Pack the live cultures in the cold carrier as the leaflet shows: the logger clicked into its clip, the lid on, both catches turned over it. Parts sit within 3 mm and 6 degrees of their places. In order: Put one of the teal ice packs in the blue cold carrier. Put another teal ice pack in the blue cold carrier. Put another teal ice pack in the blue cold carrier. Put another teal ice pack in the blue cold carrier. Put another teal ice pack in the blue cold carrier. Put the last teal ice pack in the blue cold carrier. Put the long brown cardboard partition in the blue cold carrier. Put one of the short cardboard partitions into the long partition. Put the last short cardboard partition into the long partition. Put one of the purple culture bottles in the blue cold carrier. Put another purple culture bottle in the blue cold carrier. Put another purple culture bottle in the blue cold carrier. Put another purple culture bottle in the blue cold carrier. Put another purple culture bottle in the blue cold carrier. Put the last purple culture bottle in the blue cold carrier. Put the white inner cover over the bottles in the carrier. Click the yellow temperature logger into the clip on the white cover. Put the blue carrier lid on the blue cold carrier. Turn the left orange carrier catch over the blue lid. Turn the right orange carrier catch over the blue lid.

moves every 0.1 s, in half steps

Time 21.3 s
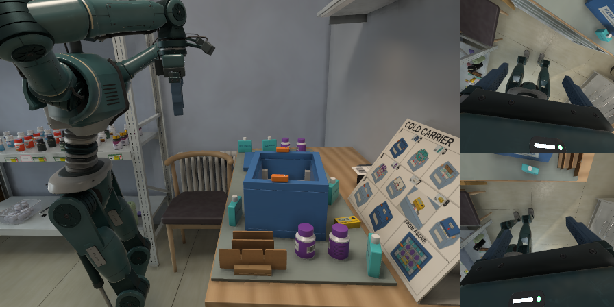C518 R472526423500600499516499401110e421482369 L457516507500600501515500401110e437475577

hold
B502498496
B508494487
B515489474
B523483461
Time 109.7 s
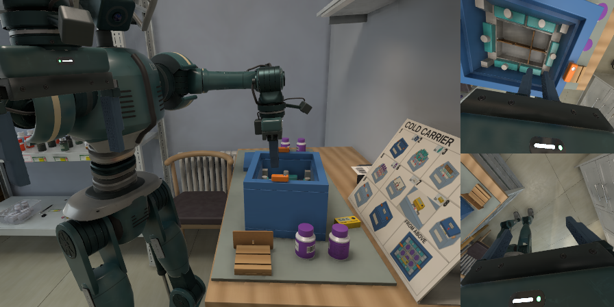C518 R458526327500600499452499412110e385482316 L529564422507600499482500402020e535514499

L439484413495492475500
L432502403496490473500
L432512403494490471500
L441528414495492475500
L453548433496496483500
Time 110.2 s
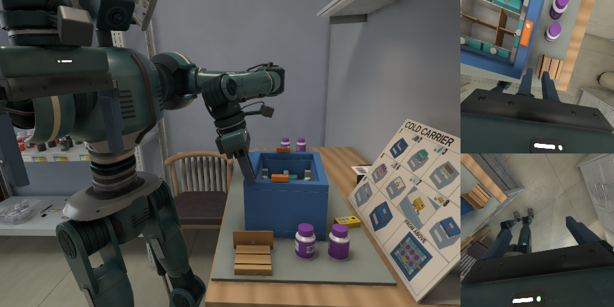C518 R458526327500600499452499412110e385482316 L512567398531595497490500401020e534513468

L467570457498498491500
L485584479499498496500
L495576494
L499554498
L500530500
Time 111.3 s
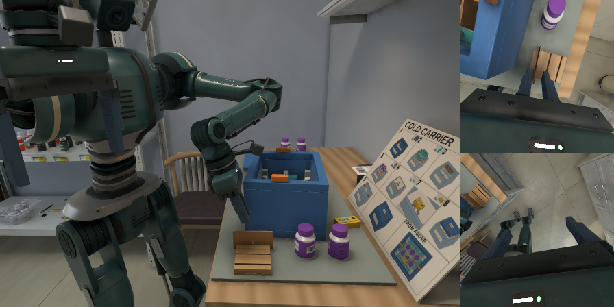C518 R458526327500600499452499412110e385482316 L509586394533594497491500400020e530523459

L500510500499500508500
L500520500501500520500
L501526502504500533500
L500526500504500543500
L500530500503500539500
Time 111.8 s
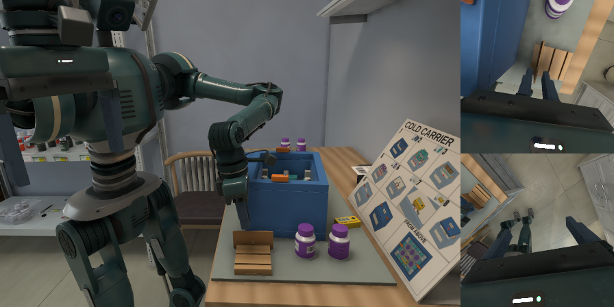C518 R458526327500600499452499412110e385482316 L509591394512599499491500400020e531527464

L497532500502500524500
L498534501502500512500
L500532500501500504480
L500520500
L500508500
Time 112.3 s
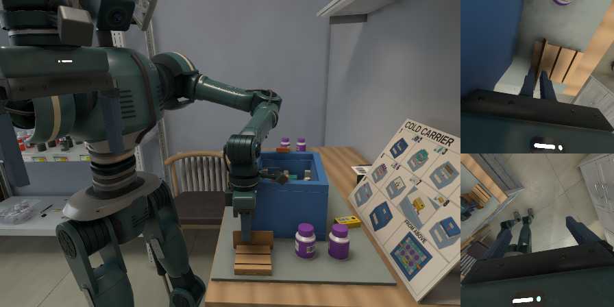C518 R458526327500600499452499412110e385482316 L509598394500600500491500400008e530532465

hold
L500496500
L500480500
L500458500
L500436500
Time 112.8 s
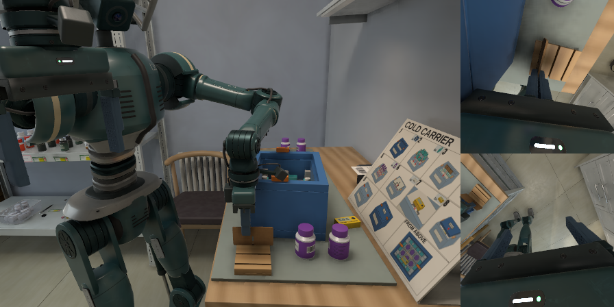C518 R458526327500600499452499412110e385482316 L509594394500600500491500400002e530530465

L500418500
L500396500
L500382500
L500380500
L502390506
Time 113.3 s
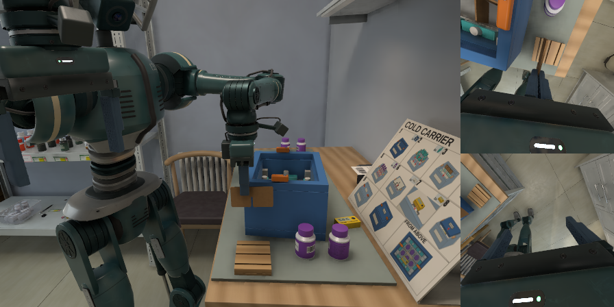C518 R458526327500600499452499412110e385482316 L509567394500600500491500400002e533516465

L511410520500502500500
L522436539
L536466563501504502500
L550490583501506502500
L557512598500508500500
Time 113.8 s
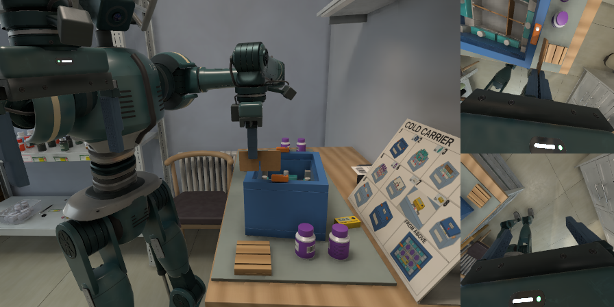C518 R458526327500600500452500412110e385482316 L516552407500600500488500401002e535510478

L560524606500508500500
L561528607500508500500
L561532603501508502500
L556546594502506499500e476514597
L547562580502504499500e475512580
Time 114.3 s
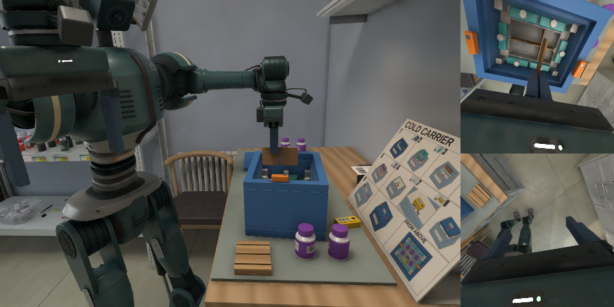C518 R458526327500600499452500412110e385482316 L531559431499600499482499402002e532514509

L531576554e479522553
L517580530
L507564512
L503542503
L500520500
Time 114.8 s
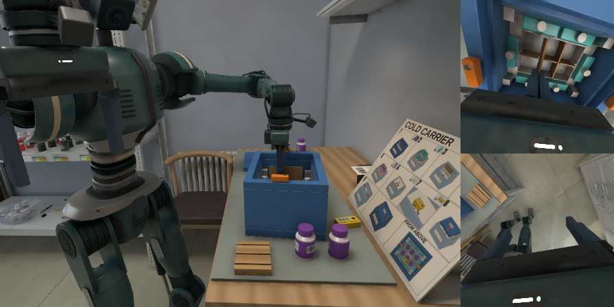C518 R458526327500600499452499412110e385482315 L537578442500600500480500402002e529520516

L499510498
L500504500
L500502500
hold
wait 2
L499500498
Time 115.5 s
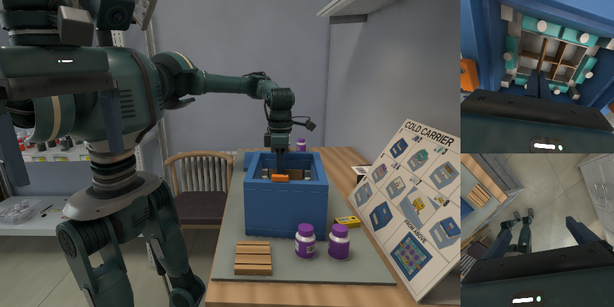C518 R458526327500600499452499412110e385482315 L537579442500600500480500402002e529520516

L500502497502502499500
L500504497
L500508500502500499500
L500510500
L500512500
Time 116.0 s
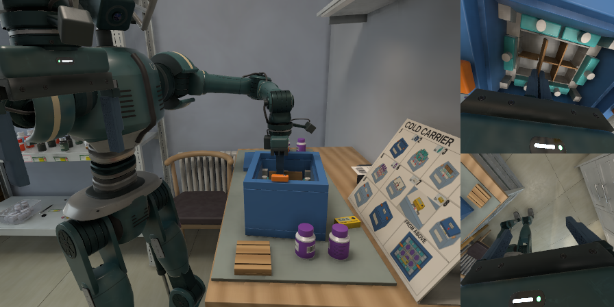C518 R458526327500600499452499412110e385482315 L536581441501600501480501402002e529521516

L500512500
L500512500
L500512500
L500512500
L500512500
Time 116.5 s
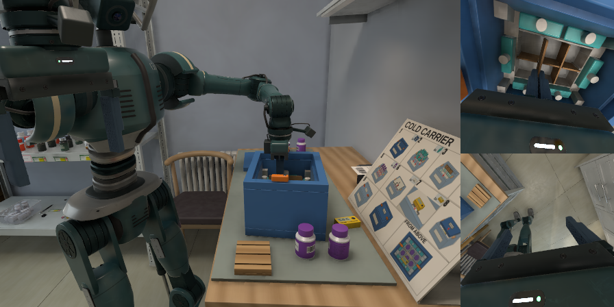C518 R458526327500600499452499412110e385482315 L536584441501600501480501402002e529522515

L500512500
L500512500
L500510500
L500510500
L500512500
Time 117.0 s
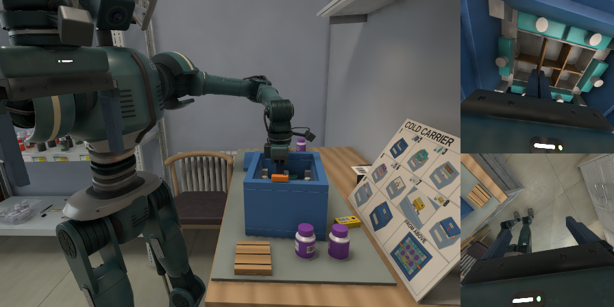C518 R458526327500600499452499412110e385482315 L536587441501600501480501402002e529523515

L500512500
L500512500
L500512500
L500512500
L500510500
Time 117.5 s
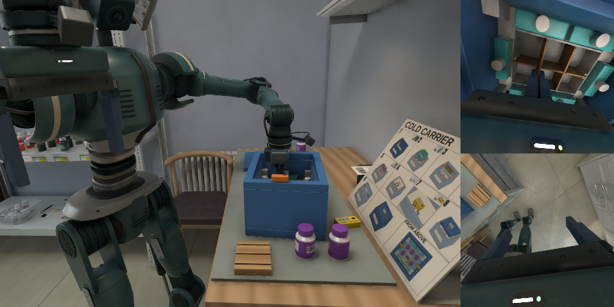C518 R458526327500600499452499412110e385482315 L536590441501600501480501402002e529525515

L500510500
L500512500
L500512500
L500510500
L500506500
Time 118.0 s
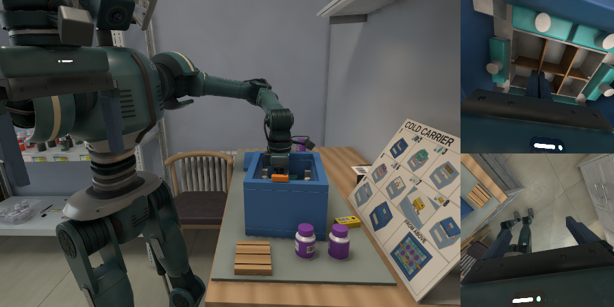C518 R458526327500600499452499412110e385482315 L536593441501600501480501402002e528526515

hold
hold
L500500500500500500511
hold
hold
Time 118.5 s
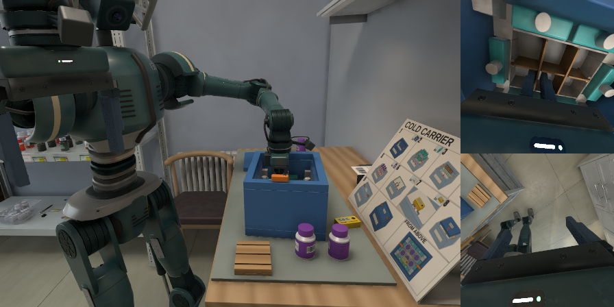C518 R458526327500600499452499412110e385482315 L536593441501600501480501402013e528526515

hold
L500498500
L500484500
L500466500
L502438496
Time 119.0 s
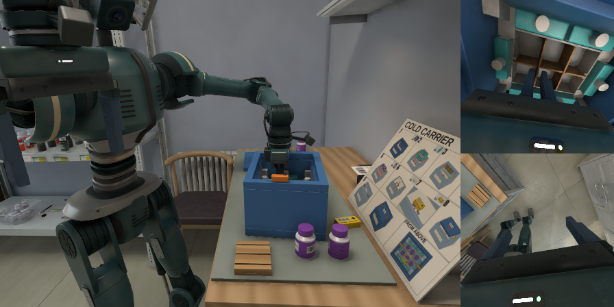C518 R458526327500600499452499412110e385482315 L536590441501600501480501402013e529525515

L504414492500500500539
L513410471500502500500
L524418444501504502500
L539440414501506502500e529476412
L549460393498510501500e527476390
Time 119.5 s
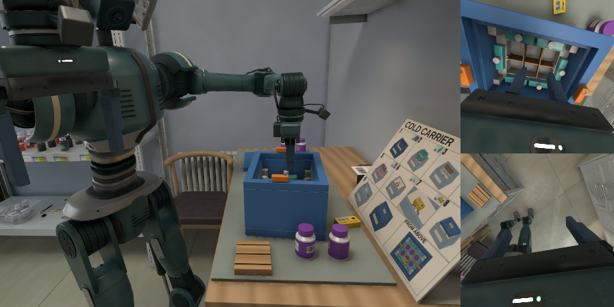C518 R458526327500600499452499412110e385482315 L542569430500600501477501403041e533518504

L552472383498512501500e518484380
L553476382500512500500
L555484381500512500500
L555492383499512498500
L546510401499508498500
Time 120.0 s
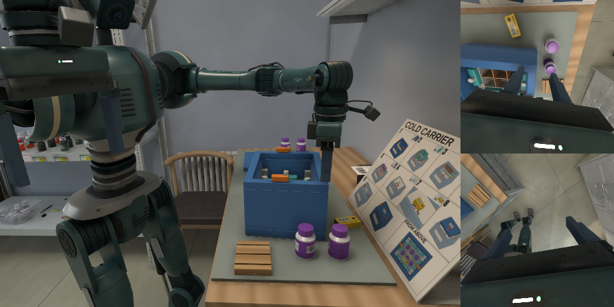C518 R458526327500600499452499412110e385481315 L557563396499600501466500406052e534513470

L537534421499506498500
L525566451
L514586476
L508576494
L503554500
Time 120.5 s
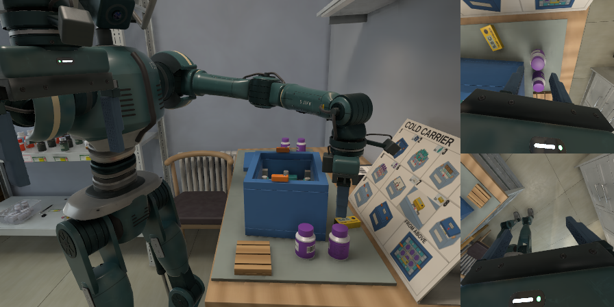C518 R458526327500600499452499412110e385481315 L561579387499600500464500407052e528519453

L501530502
L500516500
hold
L500502500
hold
hold
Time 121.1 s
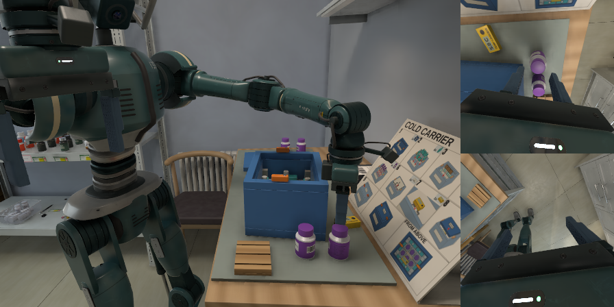C518 R458526327500600499452499412110e385481315 L562583387499600500464500407052e528521453

L502512499
L502522499
L502534496500500497500
L503540497
L502538499
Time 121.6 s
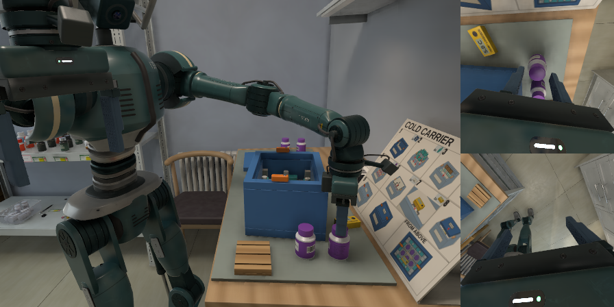C518 R458526327500600499452499412110e385481315 L562590386501600500464500407052e526524451

L502528499500500500460
L500516500500500500460
L500506500500500500460
L500500500500500500462
hold
hold
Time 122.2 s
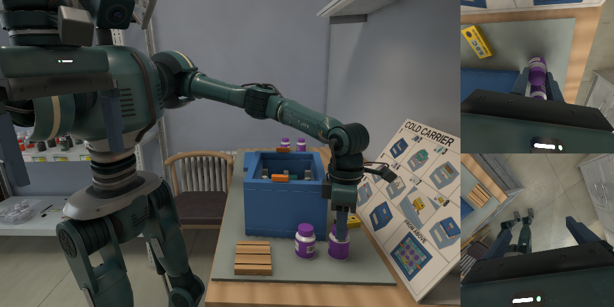C518 R458526327500600499452499412110e385481315 L562593386500600500464500407032e525526450

L500496500
L500478500
L500456500
L500430500
L500408500
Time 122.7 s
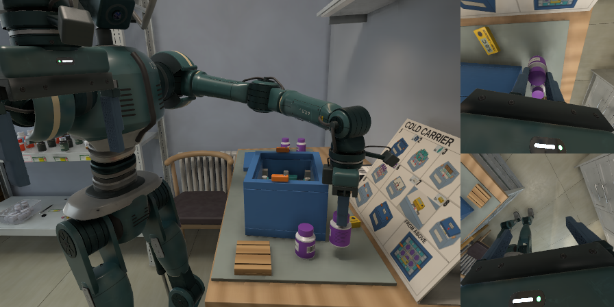C518 R458526327500600499452499412110e385481315 L562582386501600500464500407032e527522452

L500388500
L498378501
L495382509
L492398525498502501500
L483424552498504501500
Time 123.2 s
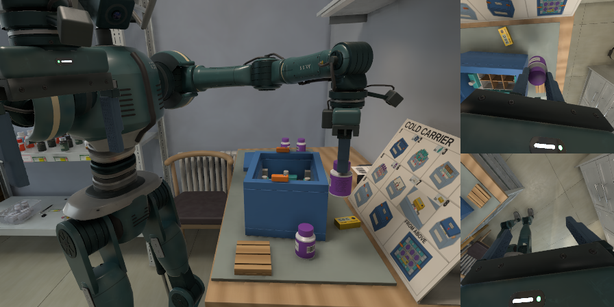C518 R458526327500600499452500412110e385481315 L561553390501600499463500407032e530508457

L472450580500504500500
L464476604501506502500
L459494618501508502500
L458510622501508502500
L456518621501508502500
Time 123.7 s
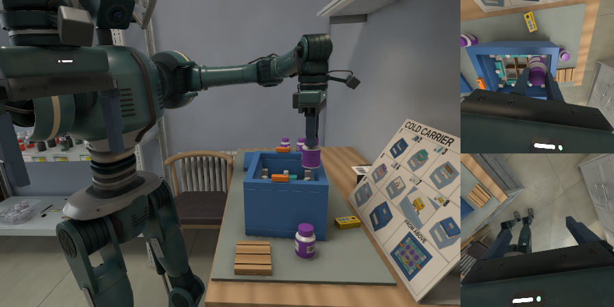C518 R458526327500600500452500412110e385481315 L551549418502600499458500409032e536507488

L464536602501506502500
L472558577501504502500
L484582547
L492590522501502502500
L498572507
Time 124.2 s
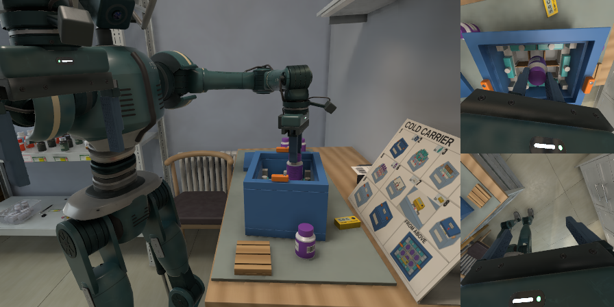C518 R458526327500600499452499412110e385481315 L545567433500600500455500411032e533515507

L500544503
L500522500
L500512500
hold
L500502500
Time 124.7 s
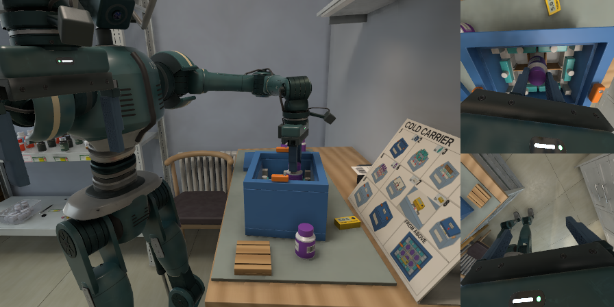C518 R458526327500600499452499412110e385481315 L546572433500600500455500411032e532518507

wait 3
L500502500
L500506500
L500510500500500503500
L500512500
L500512500
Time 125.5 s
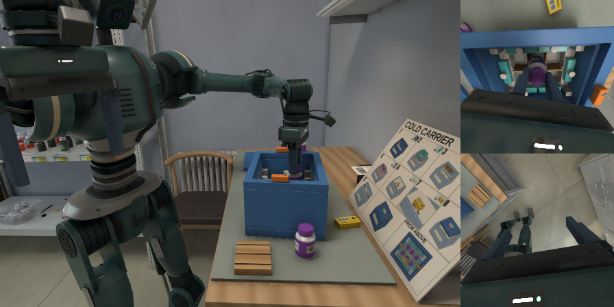C518 R458526327500600499452499412110e385481315 L546574433499600500455499411032e532519507

L500512500
L500512500
L500512500
L500510500
L500510500
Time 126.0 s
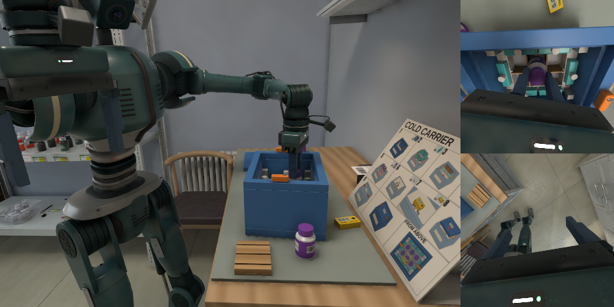C518 R458526327500600499452499412110e385481315 L546577433499600500455500411032e532520507

L502510499
L502512499
L500512500
L498512501
L498510501
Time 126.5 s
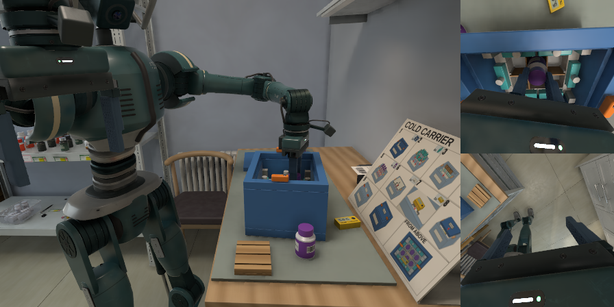C518 R458526327500600499452499412110e385481315 L546580433499600500455499411032e532521507

L500510500
L500512500
L500512500
L500512500
L500510500
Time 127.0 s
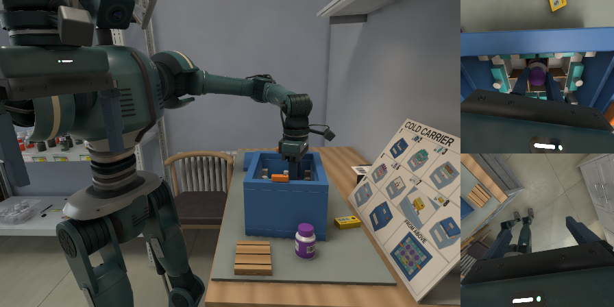C518 R458526327500600499452499412110e385481315 L546583433499600500455499411032e532523507

L500512500
L500512500
L500512500
L500510500
L500510500
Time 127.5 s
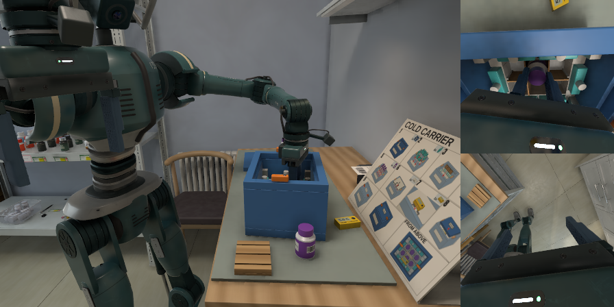C518 R458526327500600499452499412110e385481315 L546586433499600500455499411032e531524507

L500508500
hold
hold
L500500500500500500510
L500500500500500500507
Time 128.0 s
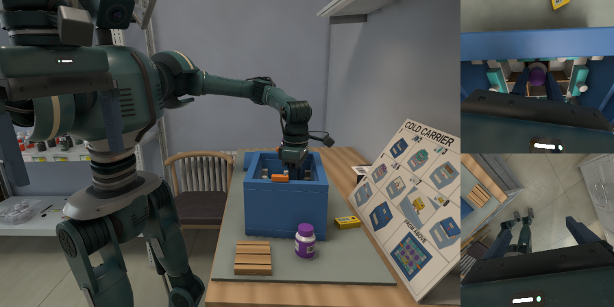C518 R458526327500600499452499412110e385481315 L546587433499600500455499411033e531524507

hold
hold
L500496500
L500478500
L501456502
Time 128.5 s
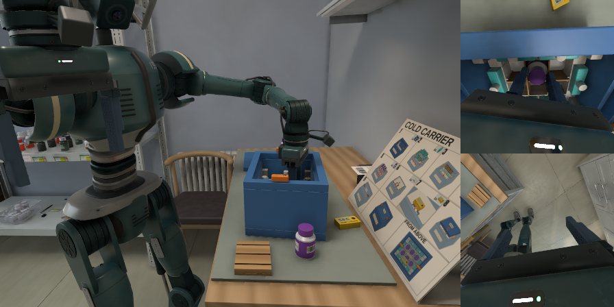C518 R458526327500600499452499412110e385481315 L546586433499600500455500411039e531524507

L505430506500498500500
L512416521500494500513
L531424547500484500500
L545446574500474500500
L561468597500464500500
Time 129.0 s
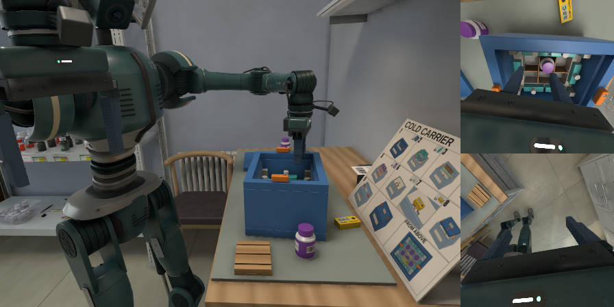C518 R458526327500600499452499412110e385481315 L550569440500600500462500407052e530516515

L568484609500456500500
L571492615501450502500
L568500612501450502500
L563516603502458499500
L555536590502468499500
